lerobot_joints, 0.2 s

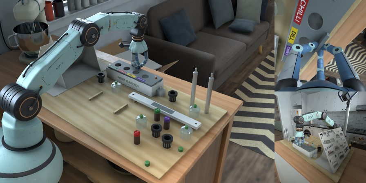R joints 3 50 46 0 75 -2, 662 -37 96, 2 -1 -100, 100 -2 2, 3, tips 0 -15 146, 3 5 145, -7 5 143. Torso joints 280. Base. Camera -524 -929 889, 67 51 -54, 60 -80 0
{"j1.pos": 3.1, "j2.pos": 50.2, "j3.pos": 46.1, "j4.pos": 0.2, "j5.pos": 74.8, "j6.pos": -2.1, "grip.pos": 2, "thumb_x.pos": 0.0, "thumb_y.pos": -15.3, "thumb_z.pos": 145.7, "index_x.pos": 3.0, "index_y.pos": 4.6, "index_z.pos": 145.0, "middle_x.pos": -6.8, "middle_y.pos": 4.6, "middle_z.pos": 143.0, "t1.pos": 280.0, "forward.pos": 0.0, "left.pos": 0.0, "turn_left.pos": 0.0}

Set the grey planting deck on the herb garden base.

{"j1.pos": 3.0, "j2.pos": 49.6, "j3.pos": 47.8, "j4.pos": -0.2, "j5.pos": 73.4, "j6.pos": -1.9, "grip.pos": 17, "thumb_x.pos": 0.0, "thumb_y.pos": 9.6, "thumb_z.pos": 130.1, "index_x.pos": -24.6, "index_y.pos": -14.6, "index_z.pos": 118.1, "middle_x.pos": 18.0, "middle_y.pos": -10.5, "middle_z.pos": 121.9, "t1.pos": 280.0, "forward.pos": 0.0, "left.pos": 0.0, "turn_left.pos": 0.0}
